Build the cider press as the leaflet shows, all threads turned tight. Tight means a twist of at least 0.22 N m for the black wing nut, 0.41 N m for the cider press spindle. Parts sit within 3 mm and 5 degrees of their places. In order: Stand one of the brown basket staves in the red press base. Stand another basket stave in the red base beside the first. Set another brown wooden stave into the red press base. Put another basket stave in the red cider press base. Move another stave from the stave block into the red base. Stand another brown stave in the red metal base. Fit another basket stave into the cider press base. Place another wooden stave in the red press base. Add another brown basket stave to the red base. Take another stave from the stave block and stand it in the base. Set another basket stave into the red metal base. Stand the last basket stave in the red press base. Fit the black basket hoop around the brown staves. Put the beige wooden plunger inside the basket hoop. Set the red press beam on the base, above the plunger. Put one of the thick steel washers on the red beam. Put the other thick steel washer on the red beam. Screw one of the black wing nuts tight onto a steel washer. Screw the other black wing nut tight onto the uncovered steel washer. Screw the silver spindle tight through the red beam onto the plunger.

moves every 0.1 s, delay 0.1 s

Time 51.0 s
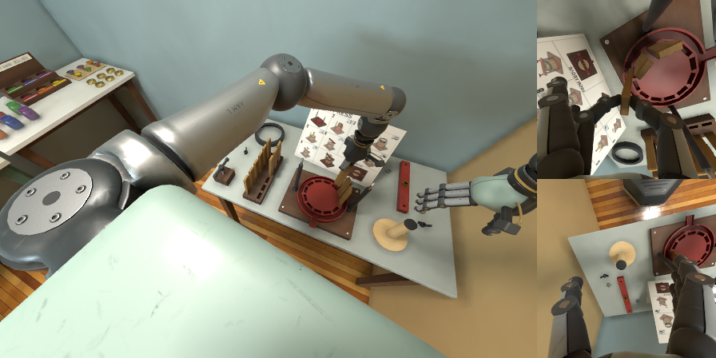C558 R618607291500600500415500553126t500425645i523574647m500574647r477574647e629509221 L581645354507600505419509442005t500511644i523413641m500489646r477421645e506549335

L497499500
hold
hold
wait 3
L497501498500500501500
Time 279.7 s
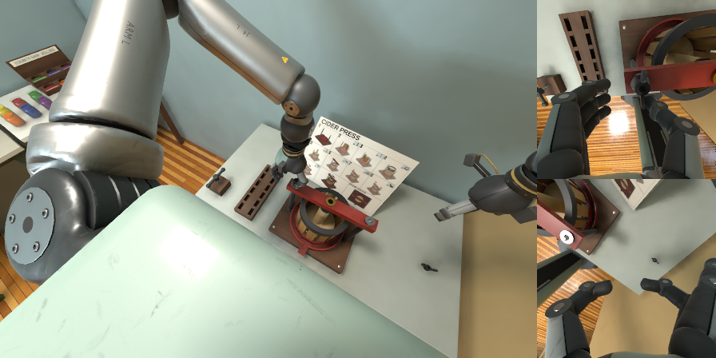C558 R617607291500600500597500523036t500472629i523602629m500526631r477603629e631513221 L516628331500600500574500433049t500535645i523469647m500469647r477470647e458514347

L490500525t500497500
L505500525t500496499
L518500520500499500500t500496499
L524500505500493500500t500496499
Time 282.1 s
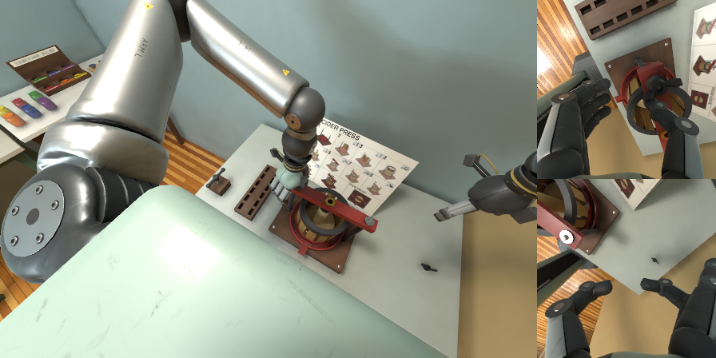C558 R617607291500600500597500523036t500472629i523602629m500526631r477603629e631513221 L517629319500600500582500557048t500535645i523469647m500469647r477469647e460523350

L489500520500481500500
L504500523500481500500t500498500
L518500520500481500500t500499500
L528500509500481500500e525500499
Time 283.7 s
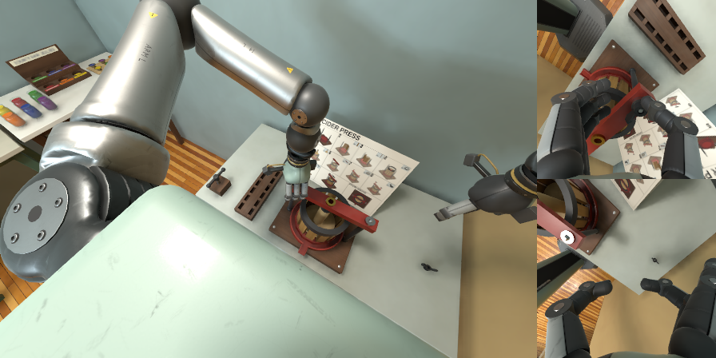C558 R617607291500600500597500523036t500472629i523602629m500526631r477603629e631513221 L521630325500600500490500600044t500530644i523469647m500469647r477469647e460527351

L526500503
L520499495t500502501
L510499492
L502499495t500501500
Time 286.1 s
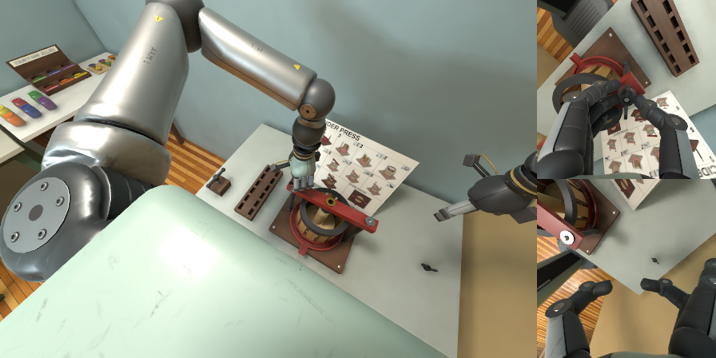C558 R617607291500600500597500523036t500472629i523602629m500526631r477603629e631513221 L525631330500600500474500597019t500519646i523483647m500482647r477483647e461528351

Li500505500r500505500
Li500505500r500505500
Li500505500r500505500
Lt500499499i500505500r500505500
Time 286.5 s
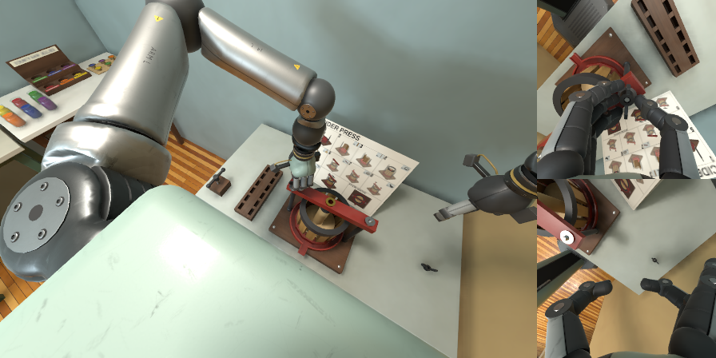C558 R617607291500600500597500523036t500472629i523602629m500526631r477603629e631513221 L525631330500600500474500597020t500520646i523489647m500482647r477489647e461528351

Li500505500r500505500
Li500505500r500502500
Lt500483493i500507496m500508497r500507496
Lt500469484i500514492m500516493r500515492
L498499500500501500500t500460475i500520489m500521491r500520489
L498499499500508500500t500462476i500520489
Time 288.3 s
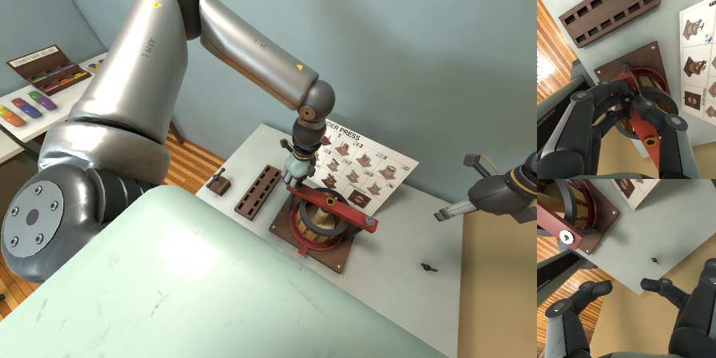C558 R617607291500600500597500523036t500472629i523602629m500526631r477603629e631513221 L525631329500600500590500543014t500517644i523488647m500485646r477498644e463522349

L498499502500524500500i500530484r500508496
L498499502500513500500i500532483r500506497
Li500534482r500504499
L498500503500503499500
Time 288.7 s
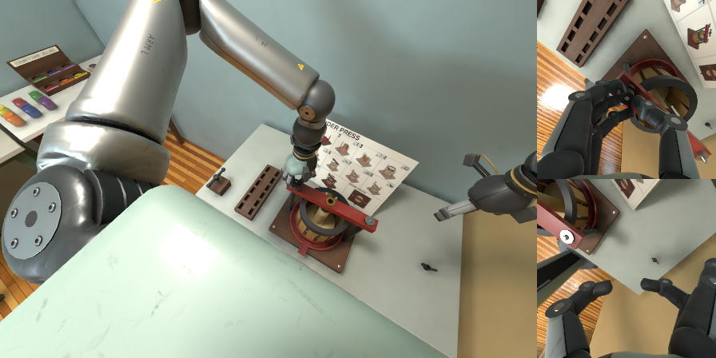C557 R617607291500600500597500523036t500472629i523602629m500526631r477603629e631513222 L525630330500600500599500512014t500516644i523485648m500485646r477502642e464520349

hold
Li500536480r500503498
Rr500499501
Rt500495506i500496503m500505506r500496504 Lt500472482i500529486r500510493
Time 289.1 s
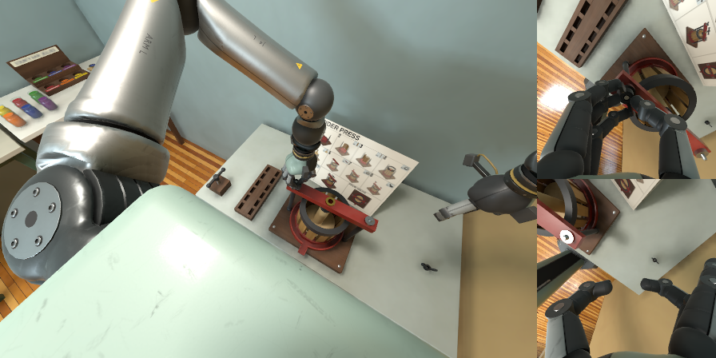C557 R617607292500600500597500523036t500472629i523602629m500526631r477603629e631513222 L525630330500600500599500511007t500510641i523485649m500485646r477502643e463520349

Rt500480515i500487509m500520514r500487510
Rt500468517i500478514m500537516r500478515
Rt500460510i500477513m500540509r500476514
Rt500469503i500483509r500482509 Lr500508496
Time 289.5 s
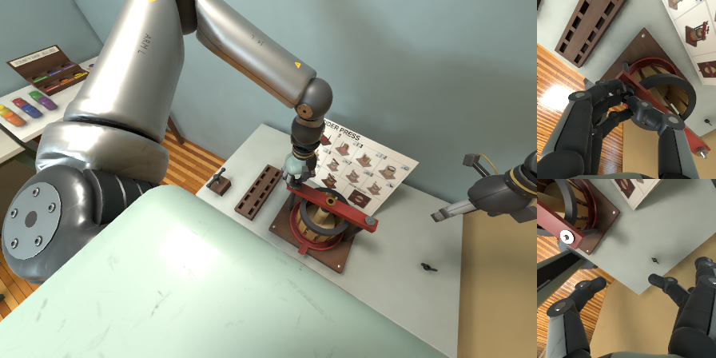C557 R617607292500600500597500523072t500456643i523591638m500546644r477592638e631513222 L525630330501600499599499511007t500510641i523484649m500485646r477503642e463520349

Rt500481498m500513499
hold
hold
L499502501501492501500t500478487i500523490m500515493r500506496
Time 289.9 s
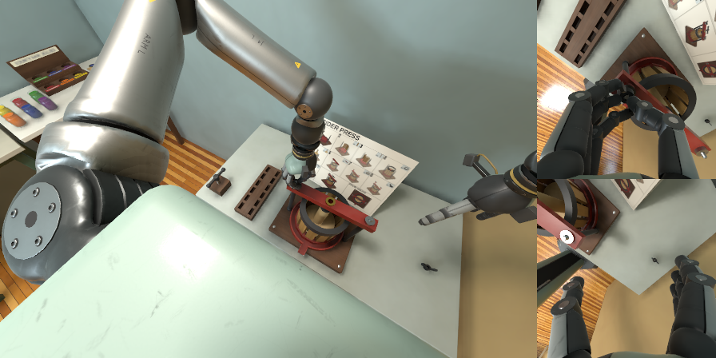C557 R617607292500600500597500523126t500426645i523575646m500574646r477574647e631513222 L525630330501600499599499511007t500510641i523484649m500485646r477503642e463520349

L500501500500485501500t500492496i500508497m500505498r500502499
L500500500500489501500t500501500i500499500m500499500r500501500
L500498500i500497500r500501499
L499491500t500501500r500501499
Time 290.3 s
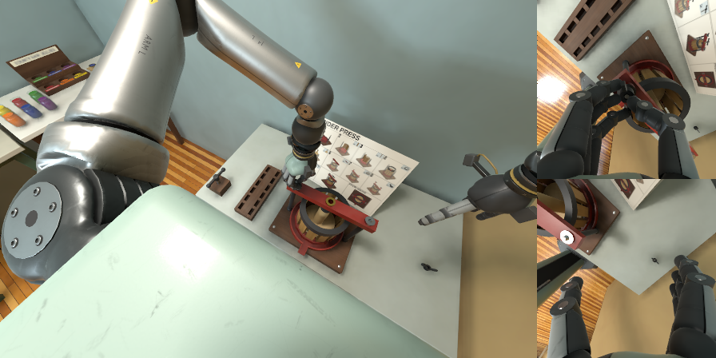C558 R617607292500600500597500523126t500425645i523574646m500574646r477574647e631513221 L525630329501600499597499524008t500510641i523486648m500484646r477500643e463521349

L500484500t500502500i500497500m500499500
L499481500t500504500i500496500m500497500r500500498
L498480500t500509502i500493499m500493500r500491500e496487495
L495478503500501500500t500515503i500491499m500490500r500481503e492486495
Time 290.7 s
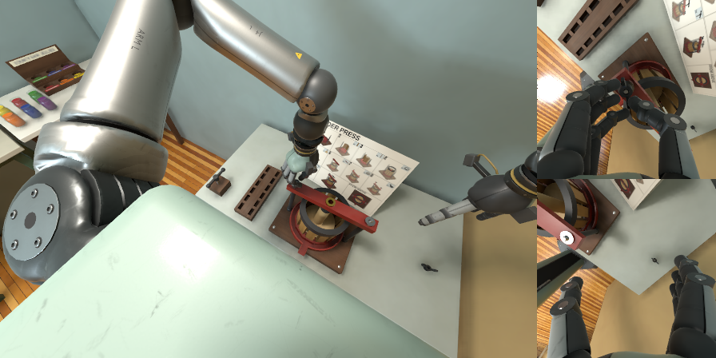C558 R617607291500600500597500523126t500425645i523574646m500574646r477574647e631513221 L525624329500600500597500525012t500512641i523482648m500483646r477500643e462518348

L491475510500502500500t500514503r500478503e485486495
L483475522500504500500i500496499m500496500r500483503
L475477533500505500500i500499499
L470479540500505500500t500502501r500495501
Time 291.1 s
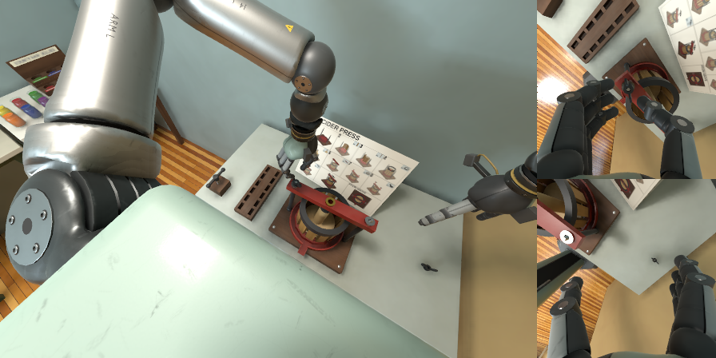C558 R617607291500600500597500523126t500425645i523574646m500574646r477574647e631513221 L521614334500600500598500522034t500525644i523474647m500474646r477479646e454512346

L469483542500505500500
L469486542501506500500e473497494
L471490538501505501500
L477495531501504501500
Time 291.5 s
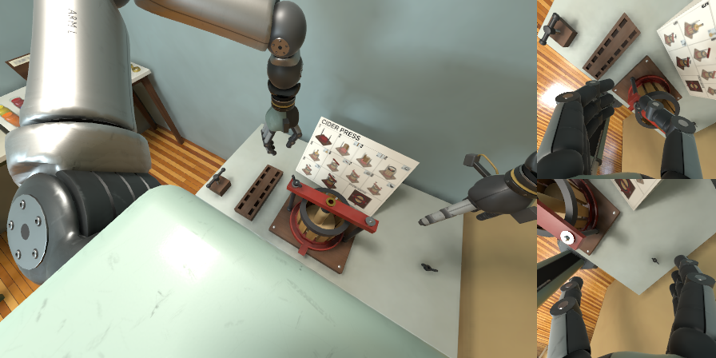C558 R617607291500600500597500523126t500425645i523574646m500574646r477574647e631513221 L509607352501600500599499514036t500528645i523474647m500474646r477475646e439510343

L484501521501503500500
L492502510
L497501503
L499500499500500501500
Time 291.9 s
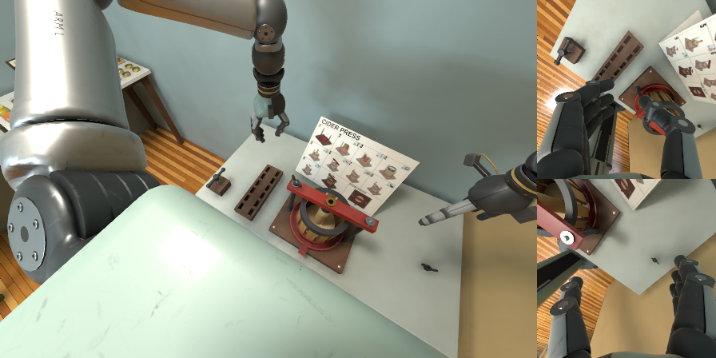C558 R617607291500600500597500523126t500425645i523574646m500574646r477574647e631513221 L502606362501600500600499510036t500528645i523474647m500474646r477475646e433511343

L500499498
hold
hold
hold
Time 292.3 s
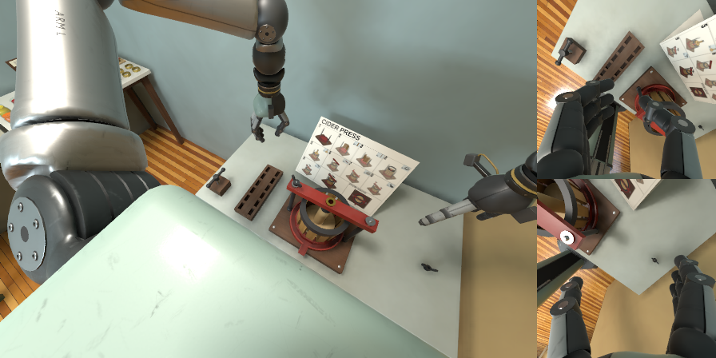C558 R617607291500600500597500523126t500425645i523574646m500574646r477574647e631513221 L502606362500600500600500509036t500528645i523474647m500474646r477475646e434511343

hold
L500499498
hold
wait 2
B495500500
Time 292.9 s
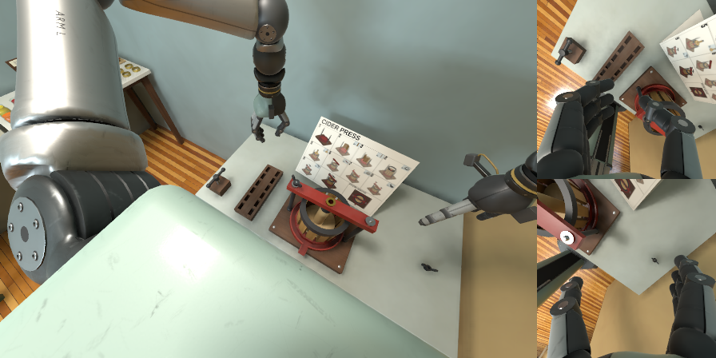C558 R617607291500600500597500523126t500425645i523574646m500574646r477574647e631513221 L502606362500600500600500510036t500528645i523474647m500474646r477475646e434511343

B483499500
B468499500
B458498500
B458498499
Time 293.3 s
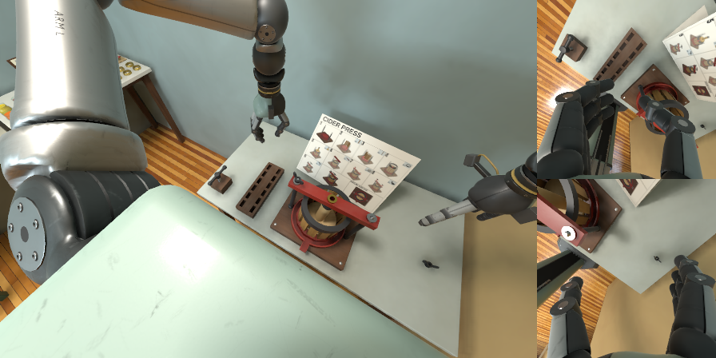C558 R616607290500600500597501523126t500425645i523574646m500574646r477574647e629512217 L501607361499600499600501510036t500528645i523474647m500474646r477475646e432510340

B467499500
B485500500
hold
hold
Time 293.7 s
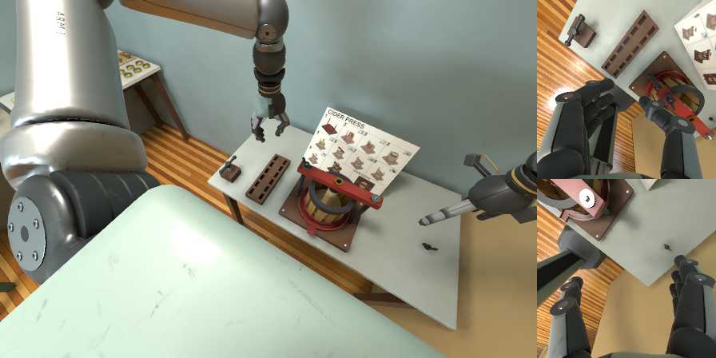C557 R618606293501600501597499523126t500425645i523574646m500574646r477574647e633513226 L503605364500600501600499509036t500528645i523474647m500474646r477475646e437511348

hold
hold
hold
hold
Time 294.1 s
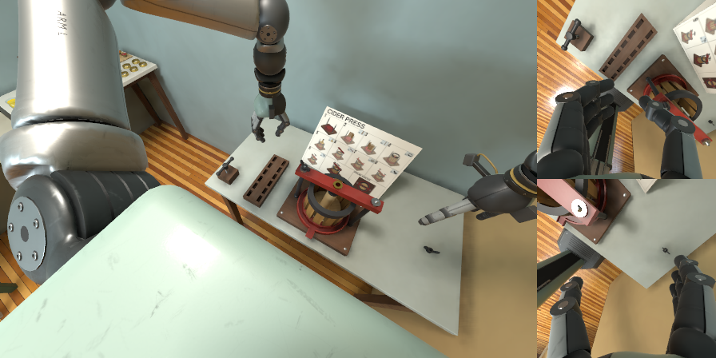C558 R616608291500600500597501523126t500425645i523574646m500574646r477574647e630512219 L502607362499600499600501510036t500528645i523474647m500474646r477475646e433511341

hold
hold
hold
R507503500500508500500t500502500i500498500m500498500r500499500
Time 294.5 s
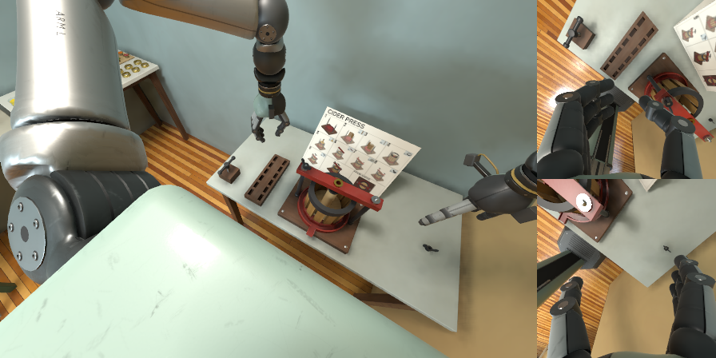C557 R617607292500600501597500523126t500425645i523574646m500574646r477574647e632513222 L502606363500600500600500510036t500528645i523474647m500474646r477475646e435511344

R513506497500516500500t500505500i500495500m500495500r500495500
R518511495500521500500t500508500i500492500m500492500r500492500
R521517496500523500500t500510500i500490500m500490500r500490500 L499498497
R523522498500524500500t500510500i500490500m500489500r500490500
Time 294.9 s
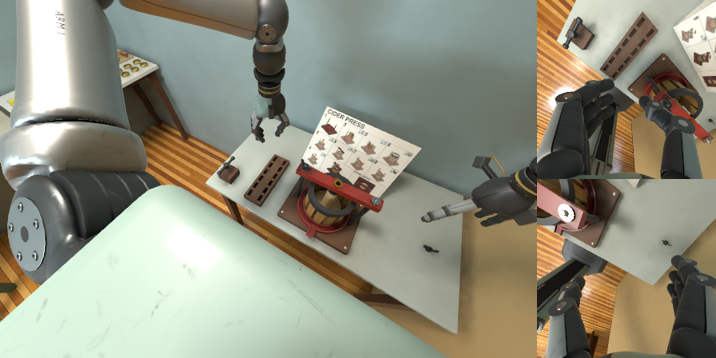C558 R622610291500600500600500502121t500430645i523569647m500569647r477569647e633515220 L502606362500600500600500510036t500528645i523474647m500474646r477475646e434511343

R525525499500525500500t500508500i500490500m500489500r500490500
R527527499500526499500t500507500i500489500m500489500r500489500
R528528498500526499500t500506500i500489500m500489500r500489500
R527529497500526499500t500506500i500489500m500489500r500489500
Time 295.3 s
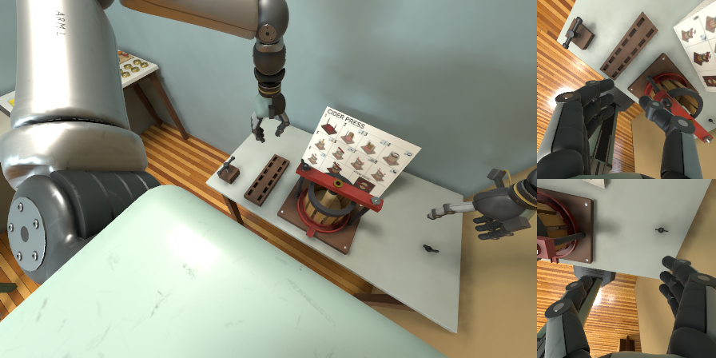C558 R633621290500600500594500466098t500440645i523556647m500555647r477556647e635523220 L502606362500600500600500510036t500528645i523474647m500474646r477475646e434511343

R527528497501525499500t500507500i500489500m500489500r500489500
R528528498501525500500t500508499i500488500m500488500r500489500
R528529498500526500500t500509499i500488500m500488500r500489500e504526506
R526529498500526499500t500510500i500488500m500488500r500489500e502524509
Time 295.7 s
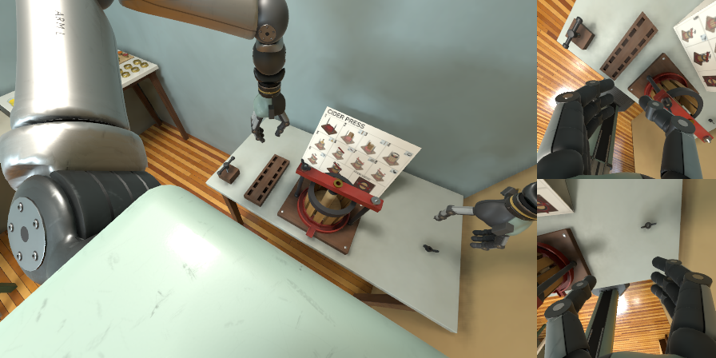C558 R646634290500600500574500432078t500447645i523543647m500542647r477543647e637531222 L502606362500600500600500510036t500528645i523474647m500474646r477475646e434511343

R525530498500526499500t500510500i500489500m500488500r500488500
R523529499501525500500t500510500i500495500m500495500r500489500
R522530498501526500500t500510500i500495500m500495500r500495500
R520531498500526499500t500510500i500496500m500497500r500496500
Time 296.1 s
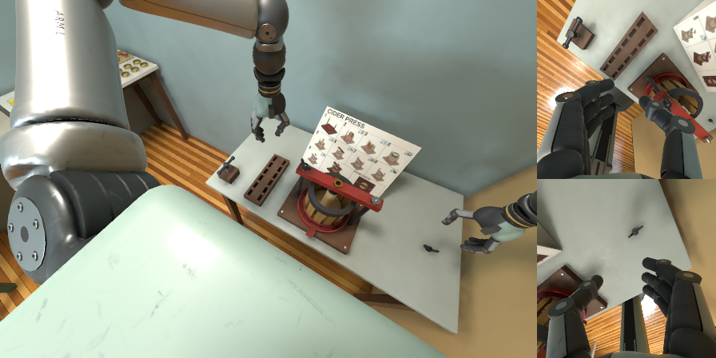C558 R657647289500600500542500409054t500457645i523530647m500529647r477530647e638541225 L502606362500600500600500510036t500528645i523474647m500474646r477475646e434511343

R518533499500526499500t500511500
R514534499500526500500t500502499r500497499
R511535499500526500500t500504499i500496499m500496499r500496499
R509535499500525499500t500503500i500499500m500499500r500500499
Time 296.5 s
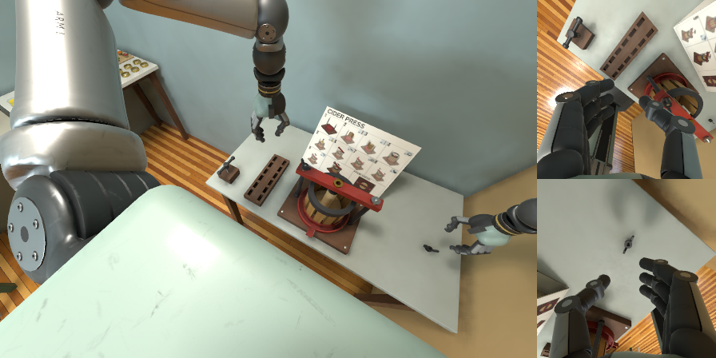C558 R665662288499600499503499400042t500467645i523527647m500526647r477526647e636552230 L502606362500600500600500510036t500528645i523474647m500474646r477475646e434511343

R506535499500524499500t500505500r500501500
R504534499500523499500m500501500
R503530500501520499500i500499500m500499500r500499500
R501525500501514500500t500501500i500501500m500501500r500501500
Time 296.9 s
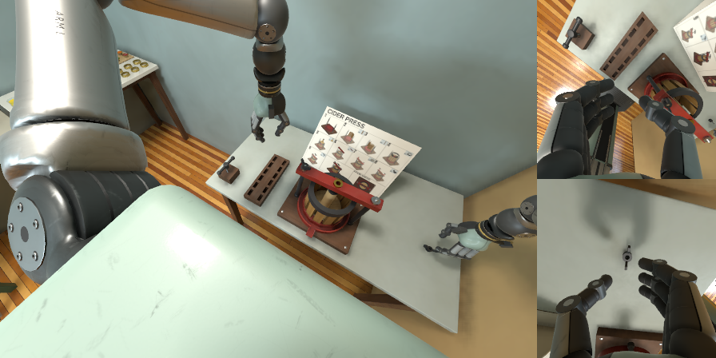C558 R668678288500600499467499406037t500470645i523526647m500525647r477526646e633564236 L502606362500600500600500510036t500528645i523474647m500474646r477475646e433511343

R500518499500509500500t500501500
R499510499i500501500r500501500
R499503499
R499499499
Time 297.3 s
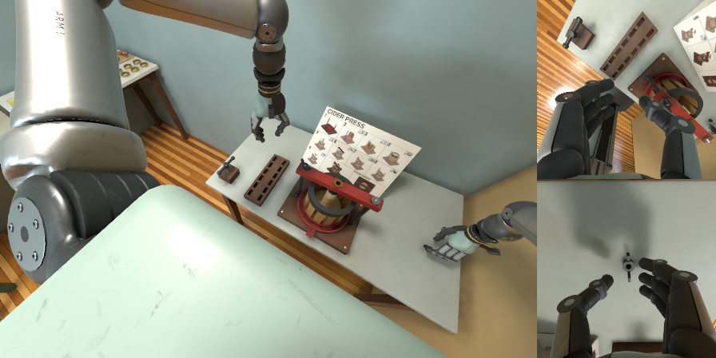C558 R669687288499600499453499412037t500472645i523526647m500526647r477526646e629571240 L502606362500600500600500510036t500528645i523474647m500474646r477475646e433511343

hold
R499499499
hold
hold
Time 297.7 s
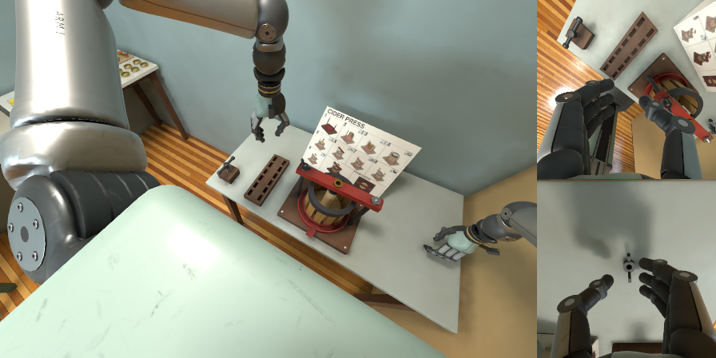C558 R669687288500600500453500412036t500472645i523526647m500526647r477526646e629572240 L502606362500600500600500510036t500528645i523474647m500474646r477475646e434511343

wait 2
R498498498
hold
R498498498
hold
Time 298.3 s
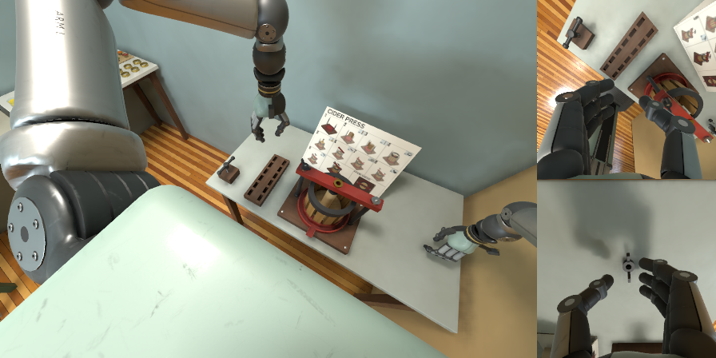C558 R669687288500600500453500412036t500472645i523526647m500526647r477526646e630571240 L502606362500600500600500510036t500528645i523474647m500474646r477475646e434511343

hold
hold
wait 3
R500509497501502500500
R501519496501503500500
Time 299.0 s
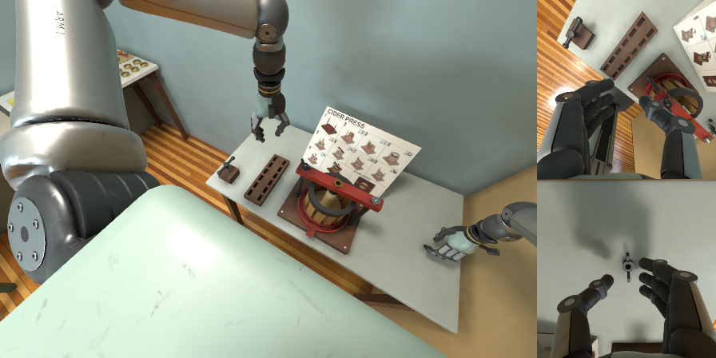C558 R669687288500600500453500412036t500472645i523526647m500526647r477526646e630571239 L502606362500600500600500510036t500528645i523474647m500474646r477475646e434511343

R500522496
R500518499
R499510499500500499500
R498503499
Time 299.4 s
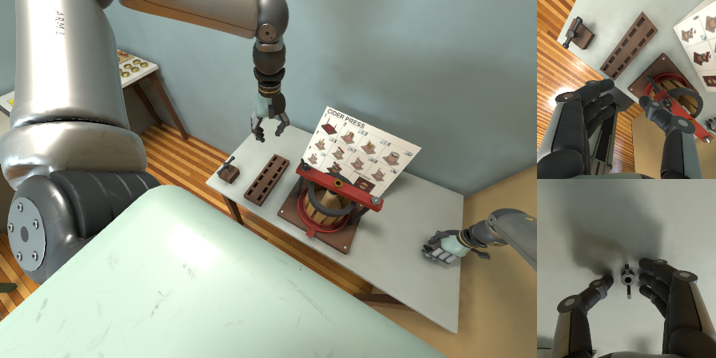C558 R670696287500600500451500413036t500472645i523526646m500526646r477526646e625579243 L502606362500600500600500510036t500528645i523474647m500474646r477475646e434511343

hold
hold
R498501499
R498500499t500501500i500499500m500499500r500499500
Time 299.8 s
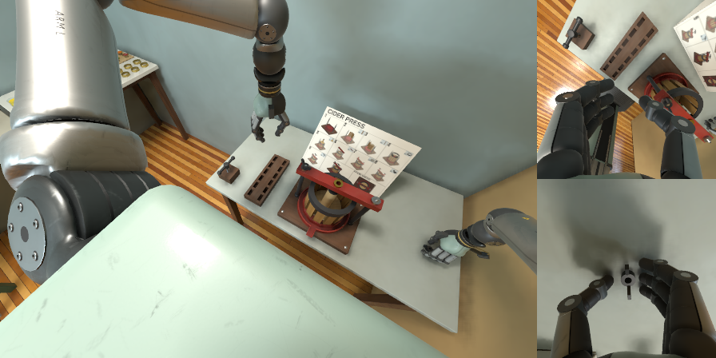C558 R670696287500600500451500413036t500472645i523526646m500526646r477526646e625579244 L502606362500600500600500510036t500528645i523474647m500474646r477475646e434511343

Rt500505500i500496500m500496500r500496500
hold
Ri500496500m500496500r500496500
Rt500505500i500496500m500496500r500496500
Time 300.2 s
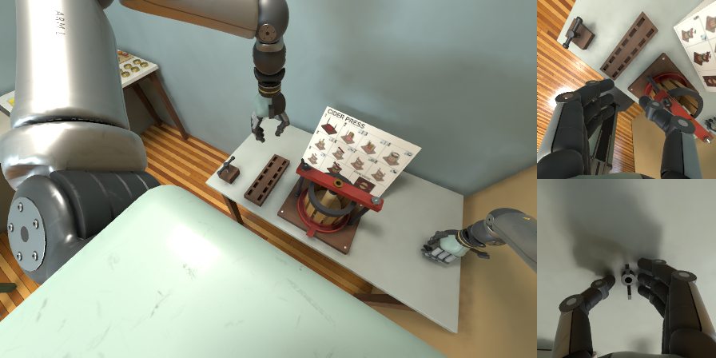C558 R670696287500600500451500413031t500475645i523524646m500523646r477523646e625579244 L502606362500600500600500510036t500528645i523474647m500474646r477475646e434511343

Ri500496500m500496500r500496500
Rt500505500i500496500m500496500r500496500
Rt500505500i500496500m500496500r500496500
Ri500496500m500496500r500496500
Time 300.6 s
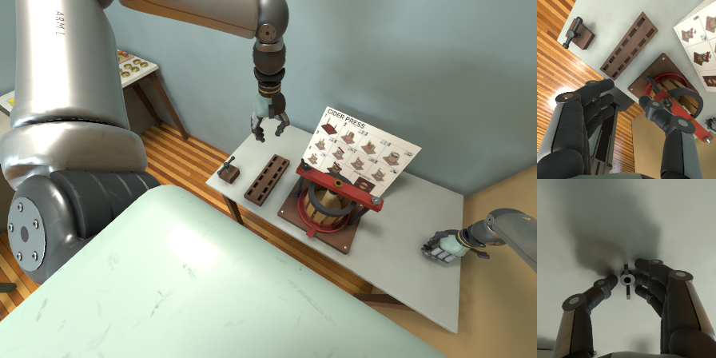C558 R670696288500600500451500413023t500479645i523520646m500520646r477519646e625579244 L502606362500600500600500510036t500528645i523474647m500474646r477475646e434511343

Rt500505500i500496500m500496500r500496500
Rt500505500i500496500m500501500r500496500
Rt500500499i500496500r500496500
Rt500499500i500496501r500496501
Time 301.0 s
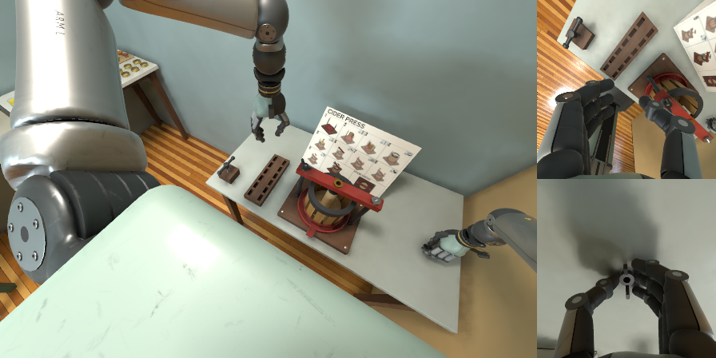C558 R670696288500600501451501413020t500481645i523516646m500519647r477514646e625579243 L502606362500600500600500510036t500528645i523474647m500474646r477475646e434511343

Ri500496500r500496500
Ri500496500r500495500
Ri500495500r500495500
Ri500495500r500495500
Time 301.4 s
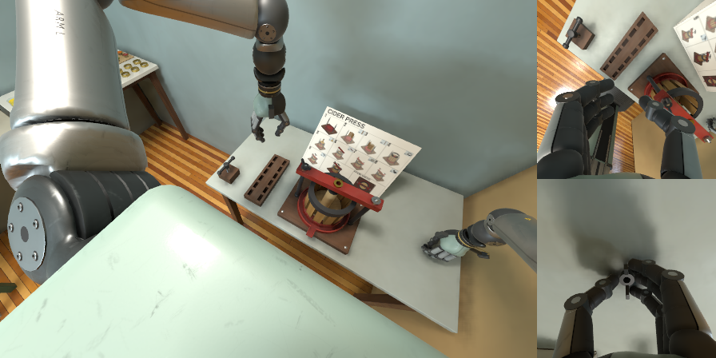C558 R670696288500600500451501413021t500480645i523511646m500519646r477510647e625579244 L502606362500600500600500510036t500528645i523474647m500474646r477475646e434511343

Ri500495500r500498500
Rt500508497i500497498m500497499r500496498
Rt500523489i500490495m500489496r500489494
Rt500536479i500483491m500481493r500482490
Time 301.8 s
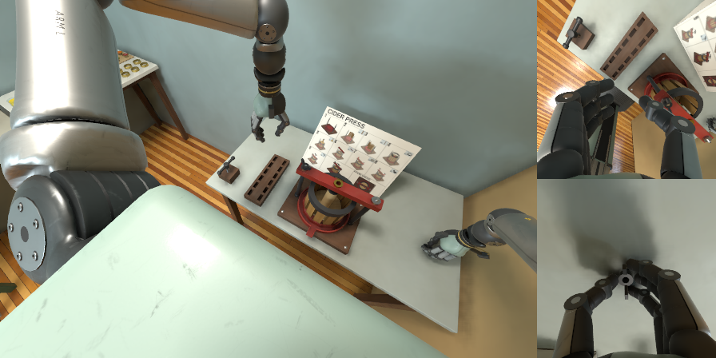C558 R670696288500600500451501413020t500481645i523509646m500518646r477507647e625579244 L502606362500600500600500510036t500528645i523474647m500474646r477475646e434511343

Rt500537477i500480490m500481493r500480489
hold
Rm500482492r500479489
hold
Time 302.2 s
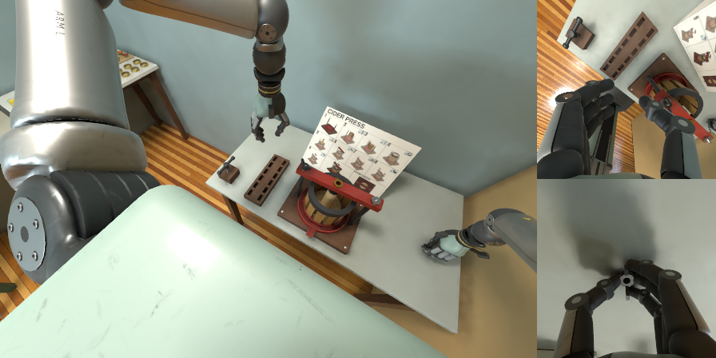C558 R670696287500600500451500413015t500483643i523509646m500516646r477507646e625579244 L502606362500600500600500510036t500528645i523474647m500474646r477475646e434511343

Rt500535479i500480490m500481492
hold
R498497498
R497486498500498500500
R496471499500495500500
R491455500500491500500
R482445502499487501500
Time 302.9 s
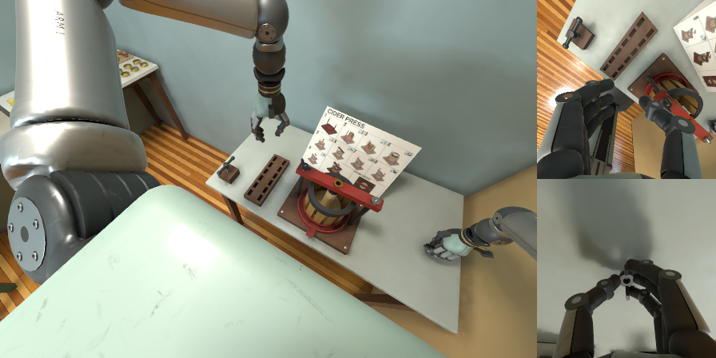C558 R669690287500600500454500411015t500483643i523509646m500516646r477507646e629574239 L502606362500600500600500510036t500528645i523474647m500474646r477475646e433511342

R473443504499484501500
R465445507499483500500
R460451509499482500500e506468495
R456455511498481501500
